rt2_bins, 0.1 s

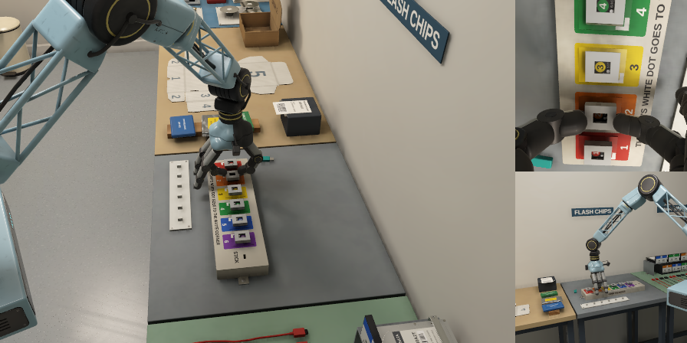R 719 176 55, -1 -2 -100, -93 37 1, 27, tips 0 -27 158, 30 96 176, 0 23 160, -30 94 176. Camera 258 -768 899, 39 68 -62, 87 -49 1

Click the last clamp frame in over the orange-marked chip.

0 128 128 125 128 128 128 233 128 128 128 128 128 128 128 128 128 128 128 128
